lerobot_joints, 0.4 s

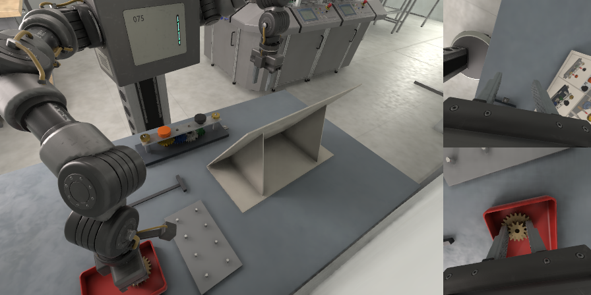R joints 102 27 -131 55 -66 29 -139, 654 -397 876, 0 0 -100, 98 -18 0, 33. L joints 126 38 -116 132 -69 19 90, 411 253 992, 0 0 -100, 100 0 0, 56. Torso joints 681. Base. Camera 858 -377 1401, -50 50 -71, 66 75 6
{"right_j1.pos": 102.3, "right_j2.pos": 27.1, "right_j3.pos": -130.8, "right_j4.pos": 55.5, "right_j5.pos": -65.6, "right_j6.pos": 28.5, "right_j7.pos": -139.1, "right_grip.pos": 30, "left_j1.pos": 126.0, "left_j2.pos": 38.0, "left_j3.pos": -116.2, "left_j4.pos": 131.8, "left_j5.pos": -69.5, "left_j6.pos": 19.0, "left_j7.pos": 90.5, "left_grip.pos": 51, "t1.pos": 681.4, "forward.pos": 0.0, "left.pos": 0.0, "turn_left.pos": 0.0}

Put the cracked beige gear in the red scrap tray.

{"right_j1.pos": 102.1, "right_j2.pos": 27.0, "right_j3.pos": -130.8, "right_j4.pos": 55.4, "right_j5.pos": -65.5, "right_j6.pos": 28.4, "right_j7.pos": -139.1, "right_grip.pos": 45, "left_j1.pos": 126.0, "left_j2.pos": 37.9, "left_j3.pos": -116.2, "left_j4.pos": 131.7, "left_j5.pos": -69.5, "left_j6.pos": 19.0, "left_j7.pos": 90.4, "left_grip.pos": 51, "t1.pos": 681.3, "forward.pos": 0.0, "left.pos": 0.0, "turn_left.pos": 0.0}
